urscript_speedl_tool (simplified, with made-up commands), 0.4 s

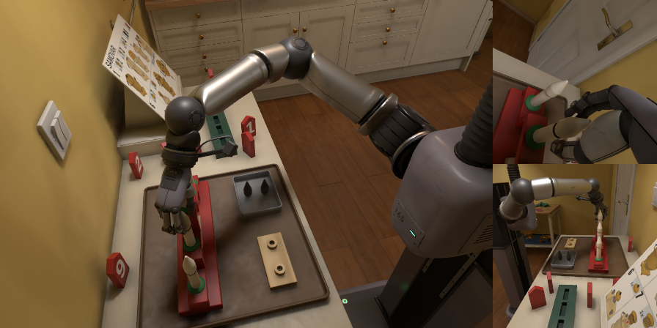R -150 486 367, 1 100 2, -37 2 -93, 30, tips 13 18 105, 20 60 105, 5 60 105, -8 34 55. Base. Camera 666, -4 68 73, 100 6 0

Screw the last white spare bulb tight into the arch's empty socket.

speedl(in_tool([-0.002, 0.005, 0.000, -0.01, 0.00, -1.16]), a=5)
rq_move(161)
set_thumb([0.000, 0.000, 0.000])
set_index([0.000, 0.000, 0.000])
set_middle([0.000, 0.000, 0.000])
set_ring([0.000, 0.000, 0.000])
set_base([0.000, 0.000, 0.000])
